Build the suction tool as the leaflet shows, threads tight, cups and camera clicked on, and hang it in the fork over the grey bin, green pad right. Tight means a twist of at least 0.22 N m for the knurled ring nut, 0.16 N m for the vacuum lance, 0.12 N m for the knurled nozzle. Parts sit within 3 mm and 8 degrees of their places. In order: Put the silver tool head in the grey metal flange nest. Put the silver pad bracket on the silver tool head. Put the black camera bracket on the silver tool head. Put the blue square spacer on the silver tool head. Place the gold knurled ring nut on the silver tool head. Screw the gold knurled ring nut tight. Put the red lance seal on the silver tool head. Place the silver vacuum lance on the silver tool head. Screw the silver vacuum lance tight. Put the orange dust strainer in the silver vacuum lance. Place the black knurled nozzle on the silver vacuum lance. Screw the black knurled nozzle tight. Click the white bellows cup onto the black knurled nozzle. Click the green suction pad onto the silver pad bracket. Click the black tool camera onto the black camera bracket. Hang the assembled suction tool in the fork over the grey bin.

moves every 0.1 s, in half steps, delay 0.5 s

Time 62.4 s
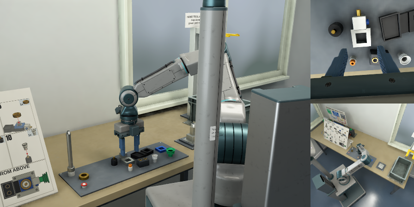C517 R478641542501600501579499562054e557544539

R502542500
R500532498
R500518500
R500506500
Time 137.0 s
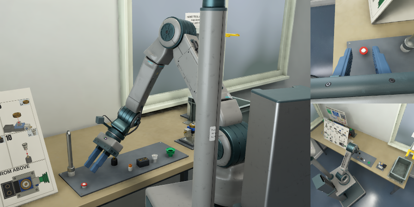C517 R445638502442567454439501579036e520523511

R497504497
R492512492
R484528488
R480544483
R481548485
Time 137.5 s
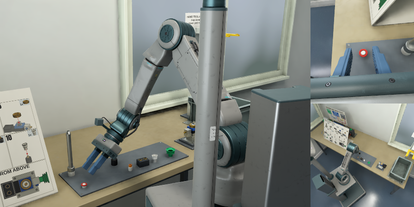C517 R444639502441567454438500579036e519524512

R490538491
R498522500
hold
hold
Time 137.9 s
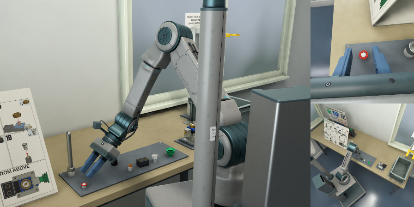C517 R441644499441567454438500579036e516528515

hold
R500500500500500500495
hold
R500500500500500500495
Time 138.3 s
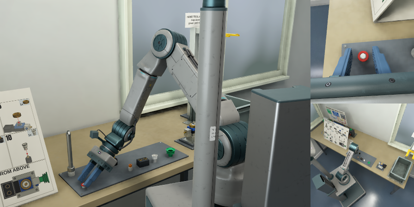C517 R440649498441566454438500579036e514532518

hold
R502500500500500500495
hold
R500500500500500500495
hold
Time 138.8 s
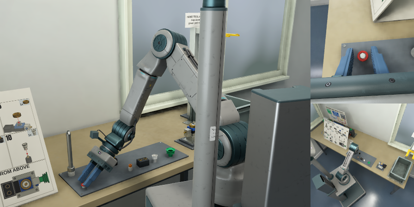C517 R440649498441567454438500579026e514532518

hold
hold
R500486500500500500505
R503472503
